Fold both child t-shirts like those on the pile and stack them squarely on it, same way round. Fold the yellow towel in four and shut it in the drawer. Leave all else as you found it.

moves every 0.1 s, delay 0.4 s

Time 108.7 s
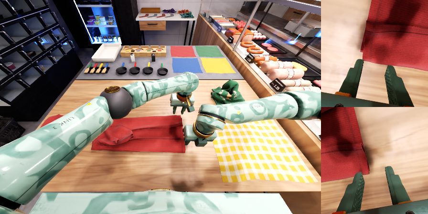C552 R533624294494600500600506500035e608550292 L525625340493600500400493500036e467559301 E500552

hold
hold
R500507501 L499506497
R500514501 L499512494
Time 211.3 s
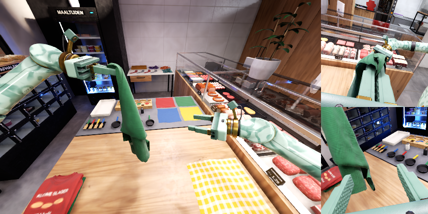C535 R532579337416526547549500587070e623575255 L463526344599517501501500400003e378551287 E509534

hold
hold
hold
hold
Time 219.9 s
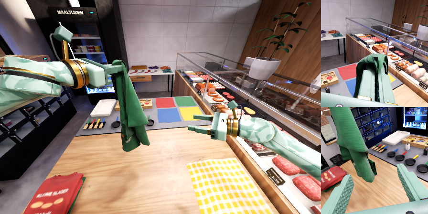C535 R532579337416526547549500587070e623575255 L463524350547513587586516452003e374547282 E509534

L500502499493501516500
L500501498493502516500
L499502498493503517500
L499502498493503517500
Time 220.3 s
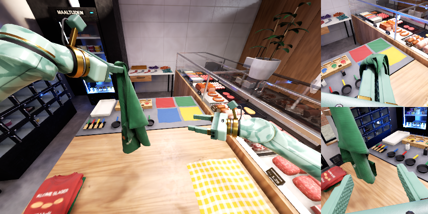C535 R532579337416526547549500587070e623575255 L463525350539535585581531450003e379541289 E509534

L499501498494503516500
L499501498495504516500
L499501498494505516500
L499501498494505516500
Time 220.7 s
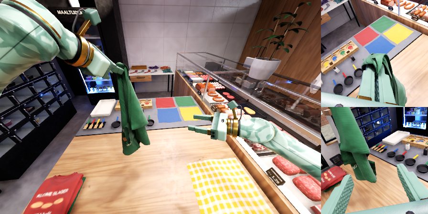C535 R532579337416526547549500587070e623575255 L463527350531553579569545443003e385535294 E509534

L498501498495505516500
L498501498495505516500
L499500498494506516500
L499500498495507516500
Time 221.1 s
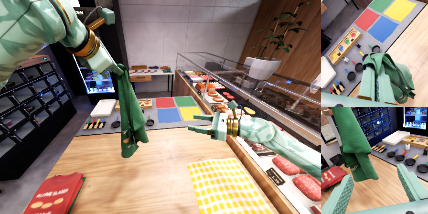C535 R532579337416526547549500587070e623575255 L462527349520567572553554435003e390528298 E509534

L498500498495507515500
L498500498495506515500
L499500498496505513500
L500500499497504509500
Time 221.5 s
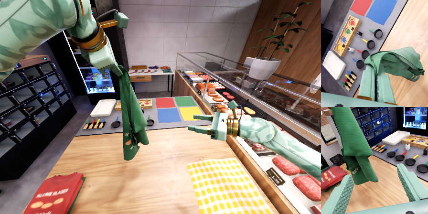C535 R532579337416526547549500587070e623575255 L462528348508576564533559426003e395521300 E509534

hold
L499499499500501501500
hold
hold
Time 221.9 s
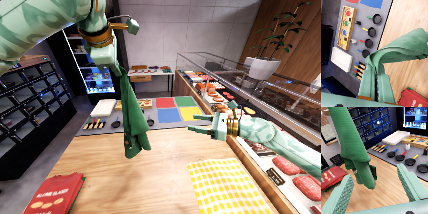C535 R532579337416526547549500587070e623575255 L461528348496581558512558420003e400516301 E509534

hold
hold
hold
hold
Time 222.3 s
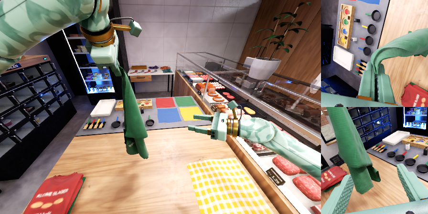C535 R532579337416526547549500587070e623575255 L461528348494582557508558419003e401515301 E509534

hold
hold
hold
hold
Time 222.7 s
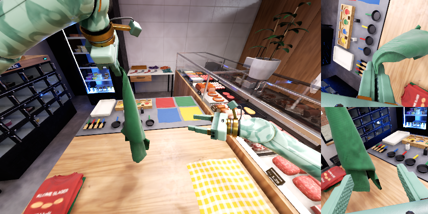C535 R532579337416526547549500587070e623575255 L461528348494582557508558419003e401515301 E509534

hold
hold
hold
hold
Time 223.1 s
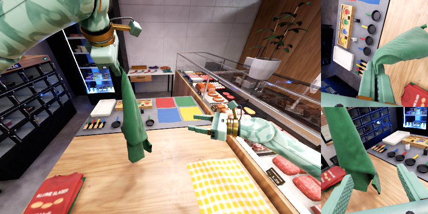C535 R532579337416526547549500587070e623575255 L461528348494582557508558419003e401515301 E509534

hold
hold
hold
hold
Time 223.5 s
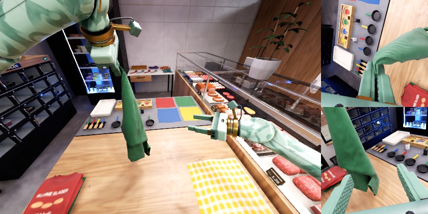C535 R532579337416526547549500587070e623575255 L461528348494582557508558419003e401515301 E509534

hold
hold
hold
hold
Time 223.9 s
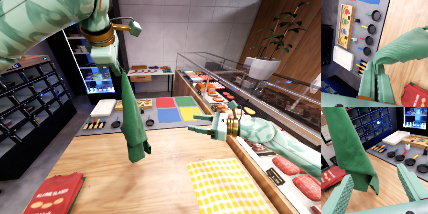C535 R532579337416526547549500587070e623575255 L461528348494582557508558419003e401515301 E509534

hold
hold
hold
hold
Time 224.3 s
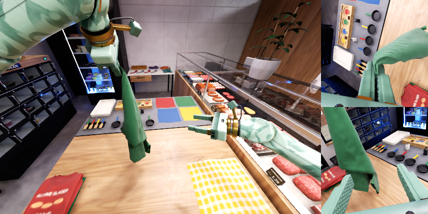C535 R532579337416526547549500587070e623575255 L461528348494582557508558419003e401515301 E509534

hold
hold
hold
hold
hold
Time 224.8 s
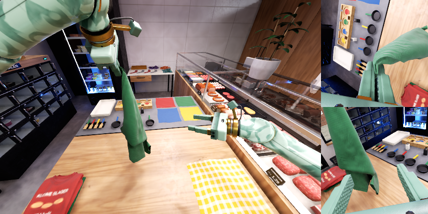C535 R532579337416526547549500587070e623575255 L461528348494582557508558419003e401515301 E509534

L500499500500503501500
L501499500501506503500
L501500499502510504500
L501500499502513505500
L501499499502513506500
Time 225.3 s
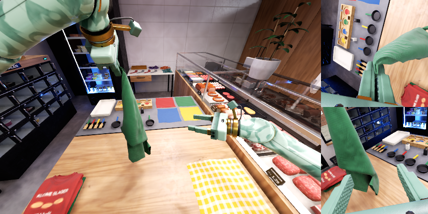C535 R532579337416526547549500587070e623575255 L461528348494582557508558419003e401515301 E509534

L502499499502513506500
L502499499502514506500
L502499499502514506500
L502499499502513506500
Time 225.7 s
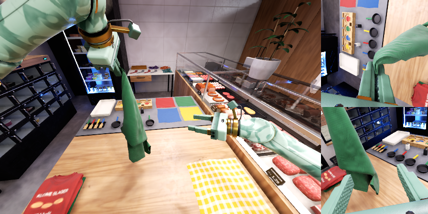C535 R532579337416526547549500587070e623575255 L462528348497580560493559420003e400518302 E509534

L502499499502513506500
L502499498502514506500
L502500498502514506500
L502500498502513505500e501512504
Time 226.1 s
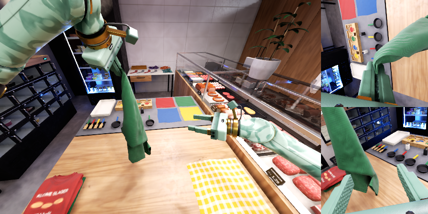C535 R532579337416526547549500587070e623575255 L462528348502578562471560425003e399521303 E509534

L503499499502513505500
L503499499502514506500
L503499498502514506500
L502500498502513506500
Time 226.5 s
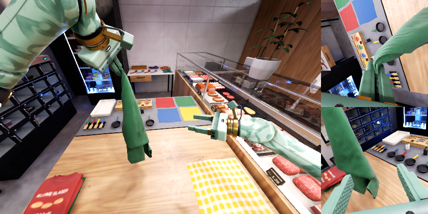C535 R532579337416526547549500587070e623575255 L463528347508577563450558435003e399525303 E509534

L502499498502513506500
L503499498502514506500
L503500498502514506500
L503500497502513506500
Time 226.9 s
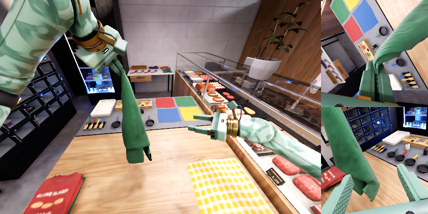C535 R532579337416526547549500587070e623575255 L465528347514576563433554449003e399530305 E509534

L503499497502513505500e504511504
L503499498503513505500
L502499498504513506500
L503499498505513506500e499505500
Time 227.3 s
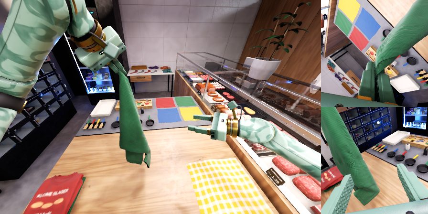C535 R532579337416526547549500587070e623575255 L466528346520576562419548466003e400533306 E509534

L503499498504513505500
L503499497504514505500
L503499497504514505500
L503499497504513505500
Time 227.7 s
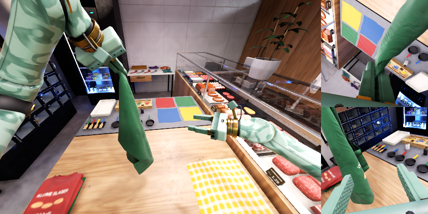C535 R532579337416526547549500587070e623575255 L467528345525575561410541485003e401537307 E509534

L504500497504513505500
L504500497504513506500
L503499497504513506500
L503499497504513505500e500503500
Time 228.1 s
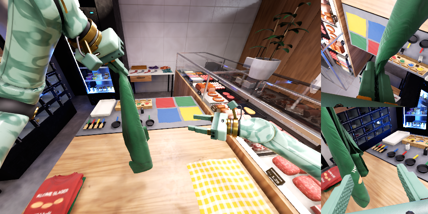C535 R532579337416526547549500587070e623575255 L468528344531574560406534507003e402540308 E509534

L503499496504514505500
L503499496504513505500e500502500
L504500497504513505500
L504499497504513505500
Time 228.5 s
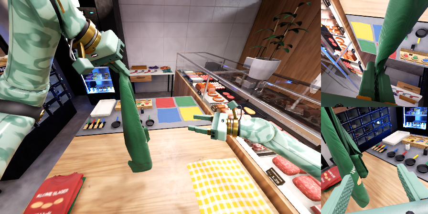C535 R532579337416526547549500587070e623575255 L470528343536574557407524528003e403543309 E509534

L504499496504513505500
L503500496504513505500
L503500496504513505500e500501500
L503500497503511504500e498498499
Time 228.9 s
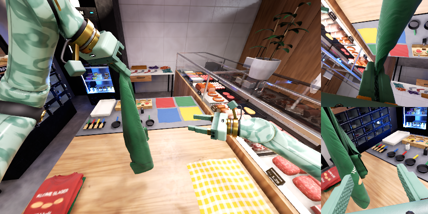C535 R532579337416526547549500587070e623575255 L471528342542573554413514547003e404545309 E509534

L502499498503508503500
hold
hold
hold
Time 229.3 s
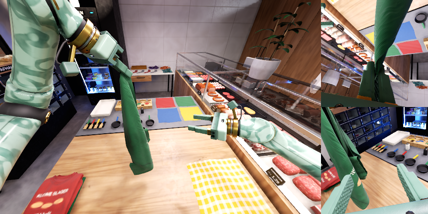C535 R532579337416526547549500587070e623575255 L473528341546574550424504565003e405546309 E509534

hold
hold
hold
hold
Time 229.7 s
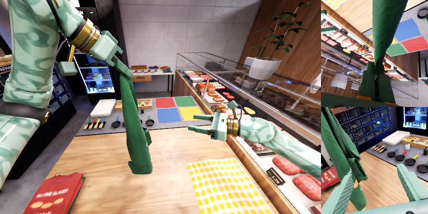C535 R532579337416526547549500587070e623575255 L473528340547574548428500570003e405546309 E509534

hold
hold
hold
hold
hold
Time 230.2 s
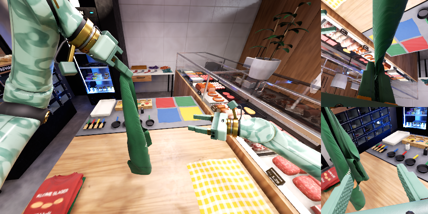C535 R532579337416526547549500587070e623575255 L473528340547574548428500570003e405546309 E509534

hold
hold
hold
hold
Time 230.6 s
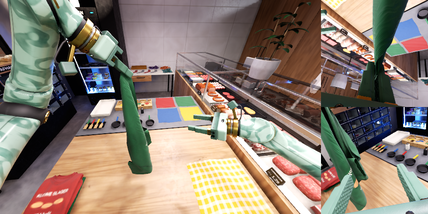C535 R532579337416526547549500587070e623575255 L473528340547574548428500570003e405546309 E509534

hold
hold
hold
R496503504501498501500
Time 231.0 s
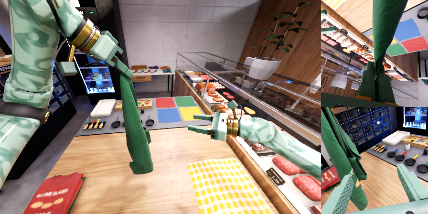C535 R532579337416526547549500587070e623575255 L473528340547574548428500570003e405546309 E509534

R491506509501495501497
R486510514500492501500
R482513517500490501495
R480514517501489501500
R479514516501489501497
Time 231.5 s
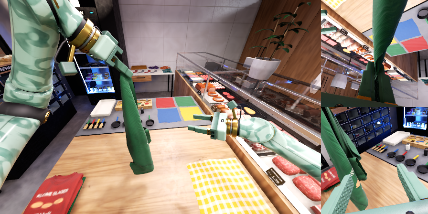C535 R531579338415525546548500588070e622576256 L473528340547574548428500570003e405546309 E509534

R478514515501488502500
R477514513501488502500
R476514512501488501500
R475514510500489501497
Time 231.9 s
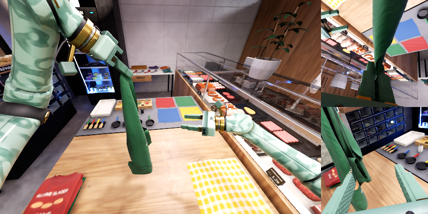C535 R524585345409523533534500594064e612582265 L473528340547574548428500570003e405546309 E509534

R474514509500489501500
R474514508501489500500
R473513507500489500500
R474512505500489501497
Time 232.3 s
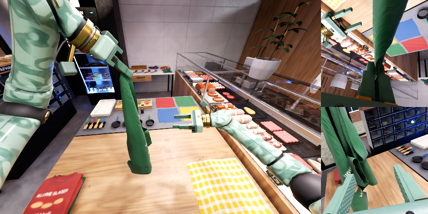C535 R513591351403520515515500599061e598584277 L473528340547574548428500570003e405546309 E509534

R478510503500491501500
R485507501500494500500
R493504500
R499501500 L501499498
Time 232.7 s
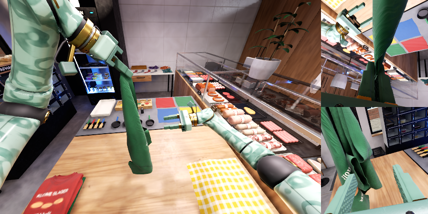C535 R502597354402518497497500600058e580580288 L473528340547574548428500570003e405546309 E509534

hold
hold
hold
hold
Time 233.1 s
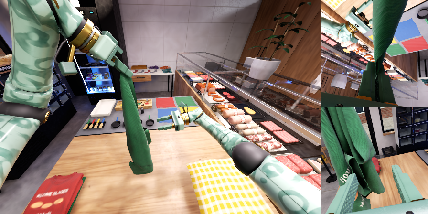C535 R494600355402517487487500599055e565574293 L473528340547574548428500570003e405546309 E509534

hold
hold
hold
hold
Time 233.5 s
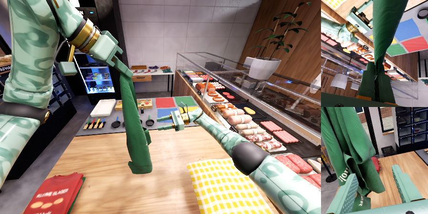C535 R494601355402517488487500599055e565574293 L473528340547574548428500570003e405546309 E509534

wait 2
R498499497500502500500
R497496494500506501494
R497491490501511502500
R497489488501514503491
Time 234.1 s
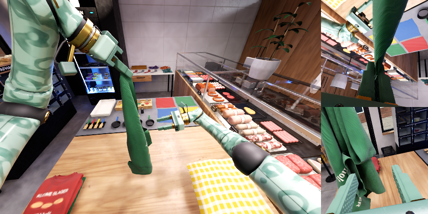C535 R495601355402517488487500599055e565574293 L473528340547574548428500570003e405546309 E509534

R496488486500514504500
R494488486500514504496
R494489487500515503500
R495489488500514503500
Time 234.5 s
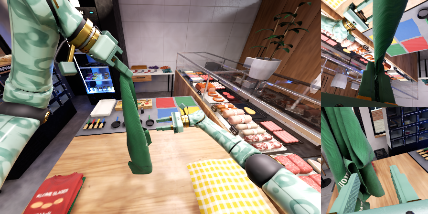C535 R493599352401516500500499600046e575582288 L473528340547574548428500570003e405546309 E509534

R497491490501511503500
R498493492501508502500
R498496495
R499498498500501501500
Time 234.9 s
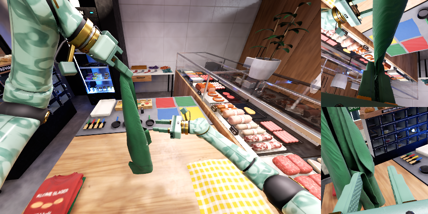C535 R491594347403512522522499598042e586592278 L473528340547574548428500570003e405546309 E509534

hold
hold
hold
hold
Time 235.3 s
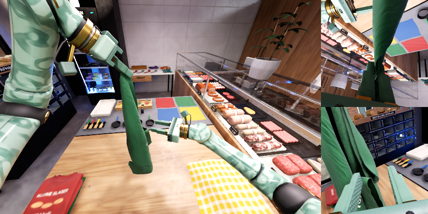C535 R490591344406509532532499595042e591593274 L473528340547574548428500570003e405546309 E509534

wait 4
R492500499500499500505
R484500499
R481501502
R482501505
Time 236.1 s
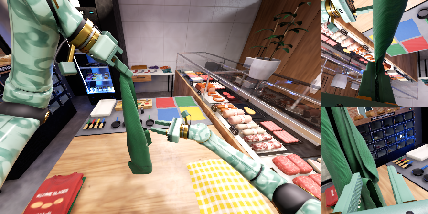C535 R490591344406509532532500595042e590594273 L473528340547574548428500570003e405546309 E509534

R483502505
R484502504
R485502504
R488503504
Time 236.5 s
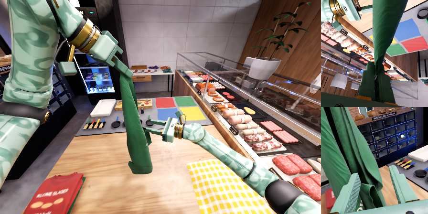C535 R483592345405508531531500595047e586594275 L473528340547574548428500570003e405546309 E509534

R493506503
R498509502
R500511502
R500510501
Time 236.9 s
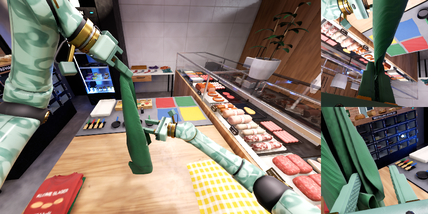C535 R476593347405508531531500595047e580594278 L473528340547574548428500570003e405546309 E509534

R500506500
hold
hold
hold
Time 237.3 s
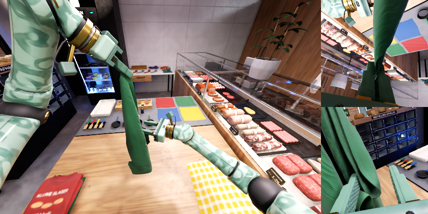C535 R475597348405508531531500595047e576595278 L473528340547574548428500570003e405546309 E509534

hold
hold
hold
hold
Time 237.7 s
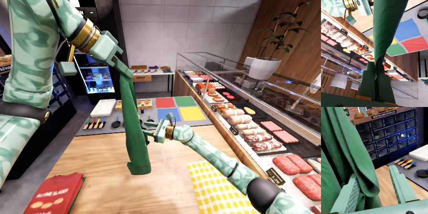C535 R475598348405508531531500595047e576596277 L473528340547574548428500570003e405546309 E509534

hold
hold
hold
hold
hold
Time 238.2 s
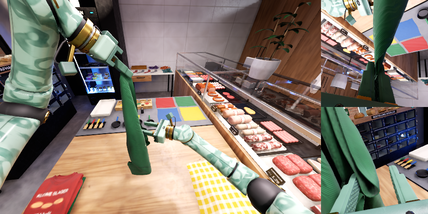C535 R475598348405509531531500595047e576596277 L473528340547574548428500570003e405546309 E509534

hold
hold
hold
hold
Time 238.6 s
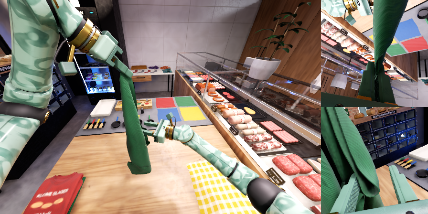C535 R475598348405509531531500595047e576596277 L473528340547574548428500570003e405546309 E509534

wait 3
R498500500500500500477
R497500501500500500460
R498499501500500500471
hold
hold
R500500499
hold
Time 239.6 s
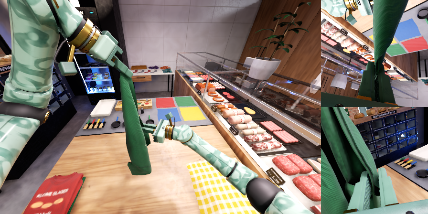C535 R474598349405509531531500595003e575596278 L473528340547574548428500570003e405546309 E509534

hold
hold
hold
hold
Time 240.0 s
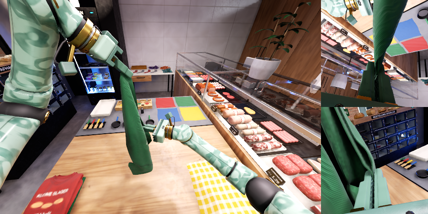C535 R474598349405509531531500595003e575596278 L473528340547574548428500570003e405546309 E509534

hold
hold
R504499500501501498500 L499500500499498500500
R509498500502502495500 L498500500497494498500
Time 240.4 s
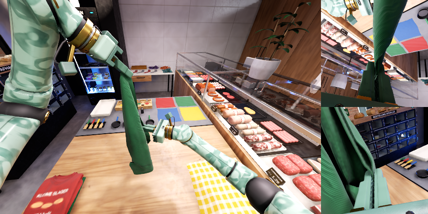C535 R474598349405509531531500595003e575596278 L473528340547574548428500570003e405546309 E509534

R513496499502503492500 L498500500496491497500
R517495499503504490500 L497501501495489496500
R519493500504504489500 L495502501494487496500
R519491500504504489500 L494502501494487496500
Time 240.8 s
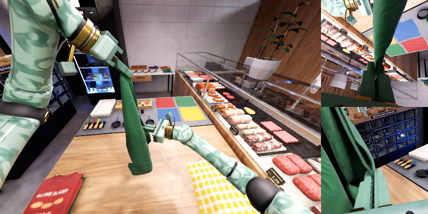C535 R475598349406510532532499595003e576596278 L473528340547574548427501569003e405545309 E509534

R520489499504504489500 L494503502494487495500
R520488499504504489500 L494503502494487495500
R519488500504504489500 L494503502495487496500
R517489500503504489500 L495503502495487496500
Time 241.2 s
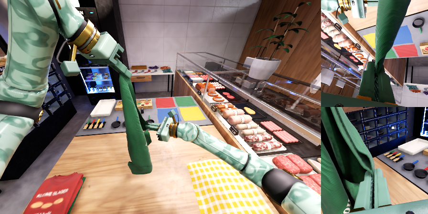C535 R482596349410521538536489593003e587587281 L472529341543575550417510555003e402543308 E509534

R516490501503503489500 L495503501496487495500
R515490501503503489500 L495503501496486494500e497500498
R514489500503503489500 L495503502496486495500
R514488499502502489500 L495504502496487495500
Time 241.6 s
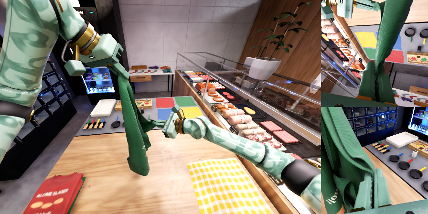C535 R491592349417533545539477589003e595578282 L469530342538577551409521536003e399541306 E509534

R515487499502502489500 L494504501496487495500
R515486500503502489500 L494504501496487495500
R515486500503503489500 L494505501496487495500
R515485500503503489500 L494505502496487495500
